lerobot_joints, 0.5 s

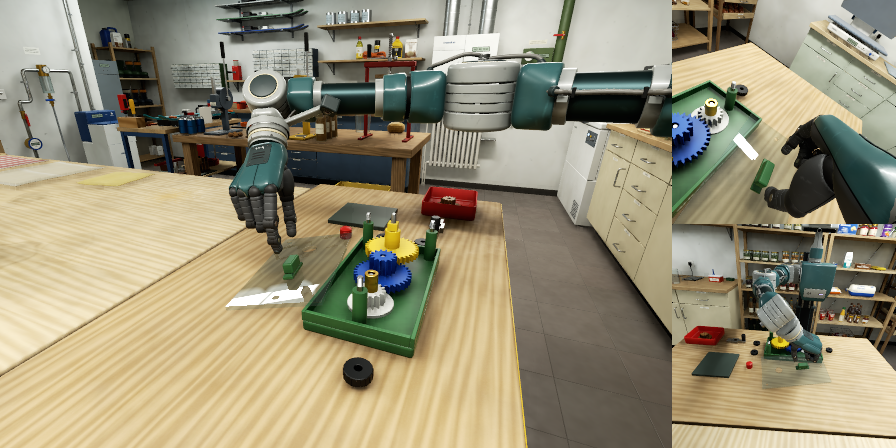R joints 90 18 -92 35 132 -94 -79, 634 -75 82, -20 1 -98, -18 98 4, 29, tips 15 16 124, 15 77 125, 6 44 75, -10 40 66, -22 39 59. Torso joints 655. Base. Camera 384 331 290, 35 -86 -37, -93 -38 -1
{"j1.pos": 90.0, "j2.pos": 17.7, "j3.pos": -91.9, "j4.pos": 34.8, "j5.pos": 132.0, "j6.pos": -93.8, "j7.pos": -78.9, "grip.pos": 30, "thumb_x.pos": 15.0, "thumb_y.pos": 16.4, "thumb_z.pos": 124.4, "index_x.pos": 15.0, "index_y.pos": 77.4, "index_z.pos": 125.4, "middle_x.pos": 5.8, "middle_y.pos": 43.9, "middle_z.pos": 74.7, "ring_x.pos": -9.9, "ring_y.pos": 40.1, "ring_z.pos": 66.1, "little_x.pos": -21.7, "little_y.pos": 38.8, "little_z.pos": 59.2, "t1.pos": 654.5, "forward.pos": 0.0, "left.pos": 0.0, "turn_left.pos": 0.0}

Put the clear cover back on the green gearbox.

{"j1.pos": 89.3, "j2.pos": 18.7, "j3.pos": -91.8, "j4.pos": 36.9, "j5.pos": 131.4, "j6.pos": -92.3, "j7.pos": -78.4, "grip.pos": 30, "thumb_x.pos": 15.2, "thumb_y.pos": 16.8, "thumb_z.pos": 124.4, "index_x.pos": 14.9, "index_y.pos": 77.4, "index_z.pos": 125.4, "middle_x.pos": 5.7, "middle_y.pos": 43.9, "middle_z.pos": 74.7, "ring_x.pos": -9.6, "ring_y.pos": 40.4, "ring_z.pos": 66.4, "little_x.pos": -21.5, "little_y.pos": 38.9, "little_z.pos": 59.3, "t1.pos": 654.6, "forward.pos": 0.0, "left.pos": 0.0, "turn_left.pos": 0.0}
